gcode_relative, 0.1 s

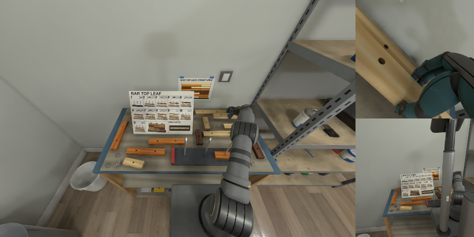R 669 -239 55, 14 0 -99, 99 -1 14, 35, tips 13 14 104, 18 62 105, 3 62 105. Base. Head 0 47. Camera 20 158 713, 68 0 -73, 0 -100 0

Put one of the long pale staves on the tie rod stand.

G91 G1 X0.0 Y0.0 Z0.0 A0.0 B0.0 C0.0 S20.1
